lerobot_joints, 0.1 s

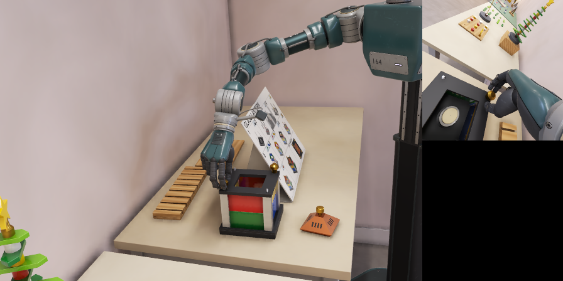R joints 73 33 -87 77 68 -44 15, 664 -60 161, 0 0 -100, 83 56 0, 29, tips 15 25 124, 24 69 125, 6 69 125, -10 41 63, -22 39 58. Torso joints 818. Base. Camera 1222 891 714, -45 -81 -36, -85 51 -9
{"j1.pos": 73.3, "j2.pos": 33.2, "j3.pos": -87.3, "j4.pos": 76.9, "j5.pos": 68.5, "j6.pos": -44.4, "j7.pos": 14.9, "grip.pos": 31, "thumb_x.pos": 14.7, "thumb_y.pos": 24.6, "thumb_z.pos": 124.3, "index_x.pos": 23.7, "index_y.pos": 68.9, "index_z.pos": 125.0, "middle_x.pos": 6.1, "middle_y.pos": 69.2, "middle_z.pos": 125.3, "ring_x.pos": -10.3, "ring_y.pos": 41.0, "ring_z.pos": 63.5, "little_x.pos": -21.6, "little_y.pos": 39.5, "little_z.pos": 57.5, "t1.pos": 817.7, "forward.pos": 0.0, "left.pos": 0.0, "turn_left.pos": 0.0}

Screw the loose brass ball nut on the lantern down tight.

{"j1.pos": 72.2, "j2.pos": 31.8, "j3.pos": -83.7, "j4.pos": 69.3, "j5.pos": 88.3, "j6.pos": -45.7, "j7.pos": -18.5, "grip.pos": 22, "thumb_x.pos": 14.8, "thumb_y.pos": 29.6, "thumb_z.pos": 124.3, "index_x.pos": 23.7, "index_y.pos": 64.9, "index_z.pos": 125.0, "middle_x.pos": 6.1, "middle_y.pos": 64.2, "middle_z.pos": 125.3, "ring_x.pos": -10.3, "ring_y.pos": 40.6, "ring_z.pos": 65.9, "little_x.pos": -21.4, "little_y.pos": 39.3, "little_z.pos": 59.9, "t1.pos": 817.7, "forward.pos": 0.0, "left.pos": 0.0, "turn_left.pos": 0.0}
